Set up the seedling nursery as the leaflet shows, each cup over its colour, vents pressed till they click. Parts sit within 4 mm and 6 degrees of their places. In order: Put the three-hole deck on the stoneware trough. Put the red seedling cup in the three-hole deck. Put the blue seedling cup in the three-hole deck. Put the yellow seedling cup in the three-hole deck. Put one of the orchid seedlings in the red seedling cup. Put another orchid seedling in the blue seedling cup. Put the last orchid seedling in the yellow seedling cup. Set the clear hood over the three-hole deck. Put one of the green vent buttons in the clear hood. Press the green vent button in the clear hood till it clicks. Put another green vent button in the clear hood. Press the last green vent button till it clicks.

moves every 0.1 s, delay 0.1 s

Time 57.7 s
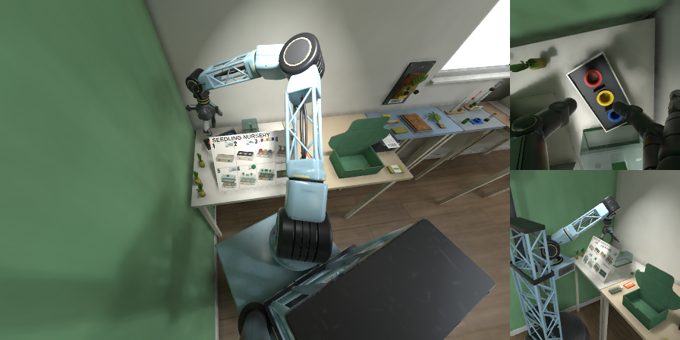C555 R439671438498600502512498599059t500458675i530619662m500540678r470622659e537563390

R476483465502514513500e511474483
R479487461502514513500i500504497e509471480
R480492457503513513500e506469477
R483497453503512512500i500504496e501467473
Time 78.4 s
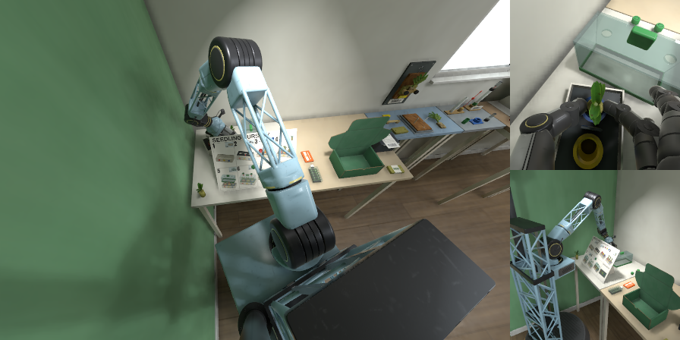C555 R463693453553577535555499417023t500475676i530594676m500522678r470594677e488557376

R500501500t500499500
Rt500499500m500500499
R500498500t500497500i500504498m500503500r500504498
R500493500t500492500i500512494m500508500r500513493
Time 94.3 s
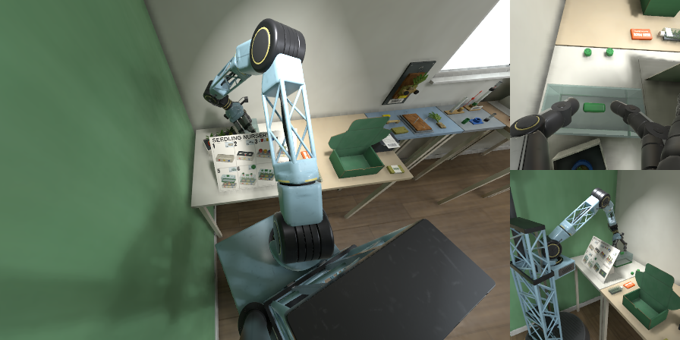C555 R495677453561579509515500401050t500462676i530625657m500536678r470622659e516551381

R500510500r500502498
R500505500
R500502500
hold
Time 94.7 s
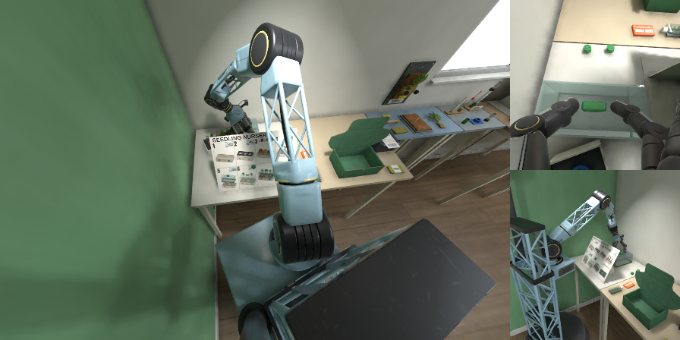C555 R495680453561579509515500401050t500462676i530625657m500536678r470625657e516554382

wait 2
Rt500503500m500497500
Rt500507500m500494500
Rt500510500m500491500
Rt500501500m500499500
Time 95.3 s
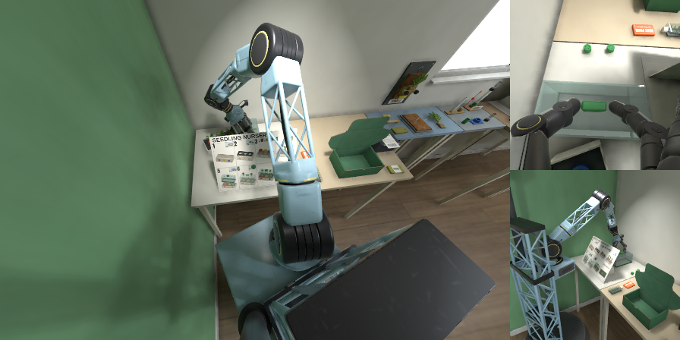C555 R495681453561579509515500401042t500466676i530625657m500532678r470625657e516554382

Rt500504499i500496503m500494499r500496503
Rt500508497i500493506m500486496r500493506
Rt500514496i500493506m500479494r500493506
Ri500492506m500482494r500492506
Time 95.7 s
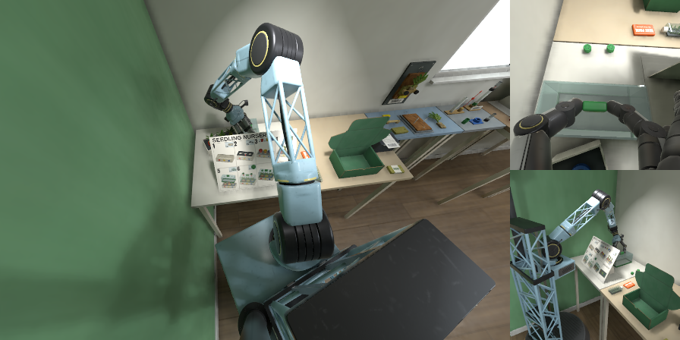C555 R495681453561579509515500401035t500469675i530620661m500527677r470620661e516554382

R500496500t500514496i500492506m500482494r500492506
R500491500i500492505r500492506
R499480500500499500500i500492505r500492505
R497468499500497500500i500492505m500481494r500492505
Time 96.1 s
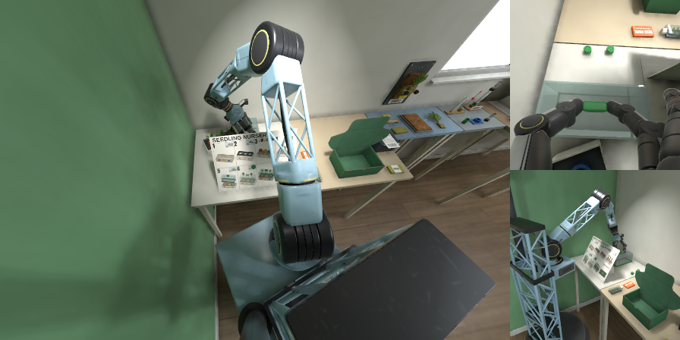C555 R495678453561579509515500401034t500470675i530610668m500527677r470611668e516553382

R494458498500494500500i500492505r500492505
R491451497500489500500i500492505r500492505
R488452496500485500500i500492504r500492505
R486458495500483500500
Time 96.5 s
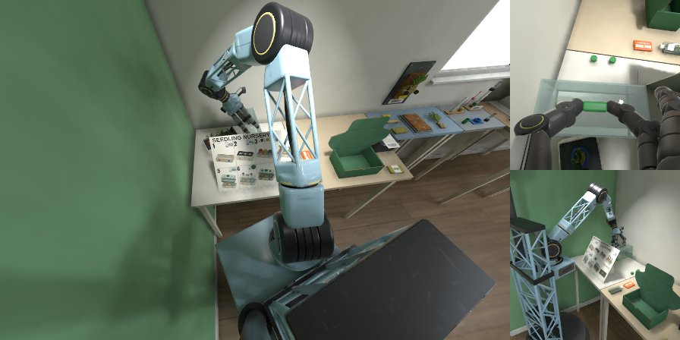C555 R492660453559579517527500404034t500470675i530601674m500527678r470606671e518543374

R485466496500482499500
R485473496500481499500t500512497i500497501r500497501
R485478496500481500500
R485481495500481500500r500497501
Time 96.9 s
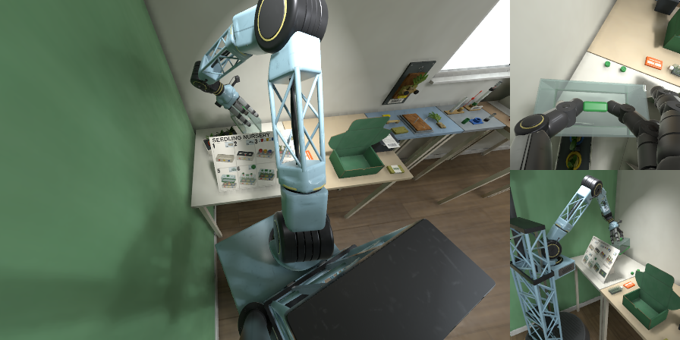C555 R485646451553578533553500415034t500470675i530595676m500528678r470603673e520531363

R486484496500482500500r500494503
R485486496500482500500
R485487496500481500500
R486489496500481500500
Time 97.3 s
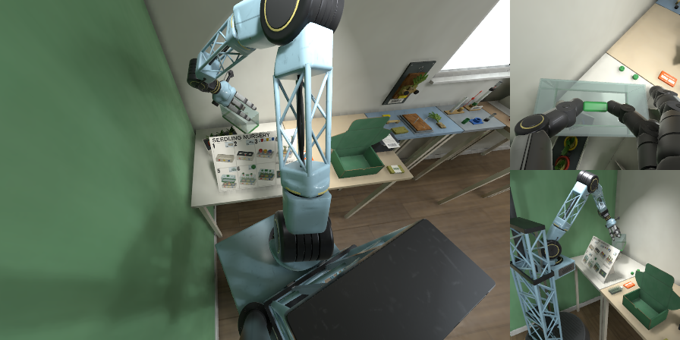C555 R478640450542578546574499433034t500470675i530594676m500528678r470601674e523525355

R486491496500481501500
R486493497500481501500
R486494496500481500500
R486495496500481500500m500480493r500495502
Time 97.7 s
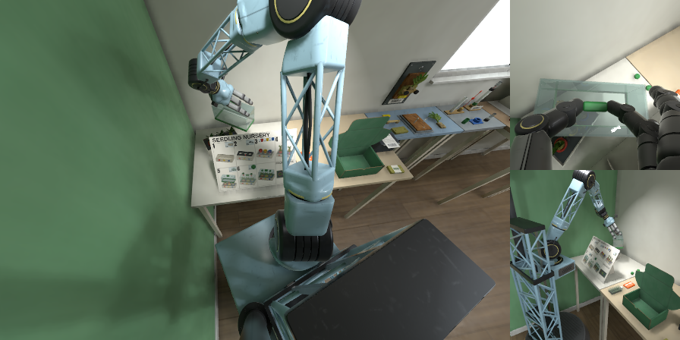C555 R471636449527578556590500457034t500470675i530594676m500528678r470600674e526519348

R486496496499481500500
R486497497500481500500e513495492
R486499497500481501500e513496494
R486500497500481501500
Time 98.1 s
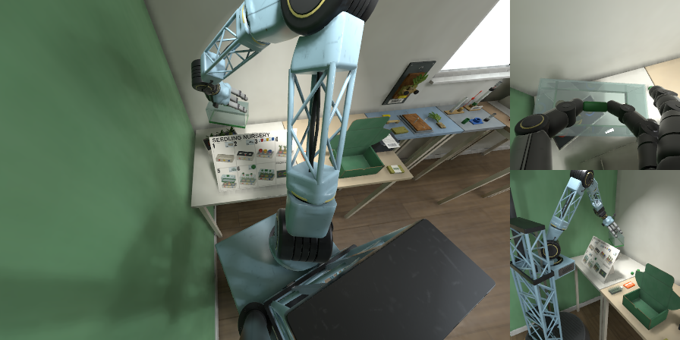C555 R465635447511578561599499484034t500470675i530594676m500528678r470598675e531517343

R486501497500482501500
R486503497500482500500
R486505497500481500500
R487506498500481501500
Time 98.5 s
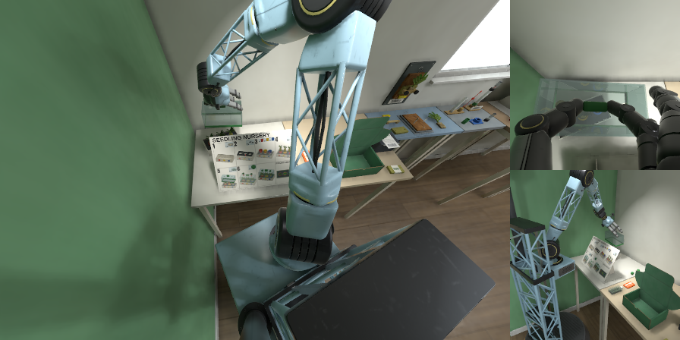C555 R458636446494578562599499512034t500470675i530594676m500528678r470598675e535516341

R487509498499481501500
R487514498499481501500
R488519498500484500500
R491524498500489500500
